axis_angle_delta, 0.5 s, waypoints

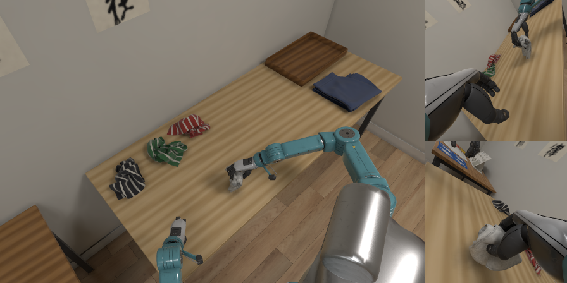R 582 -186 105, 18 13 -97, 79 57 23, 17, tips 15 32 124, 21 63 125, 4 66 125. L 574 175 171, 11 -13 -99, -65 74 -17, 46, tips 15 -17 124, 21 -77 125, 4 -77 125. Base. Camera 218 413 1223, 40 -48 -78, -78 -62 -2

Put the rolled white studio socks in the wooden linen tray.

right position: 0.0 0.1 2.1; gripper: 0.2; thumb: 0.0 0.9 -0.2; index: 0.0 -0.7 -0.2; middle: 0.0 -0.3 -0.1
left position: 0.0 0.0 0.0; gripper: 4.6; thumb: 0.0 0.0 0.0; index: 0.0 0.0 0.0; middle: 0.0 0.0 0.0
base: 0.0 0.0 0.0
